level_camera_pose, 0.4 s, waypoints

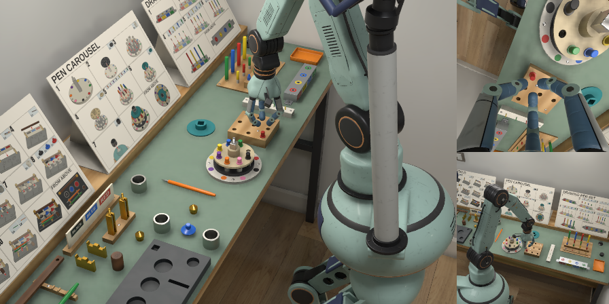R 98 1100 1568, 0 100 -1, -90 1 43, 20, tips 0 -18 146, 15 8 146, -15 9 147. Base. Camera 1187, 0 61 79, 100 0 0
R525775642500600499410501543020t500500500i500500500m500500500 B500500500

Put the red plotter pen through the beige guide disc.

R525785642500600500410500543019i499500500
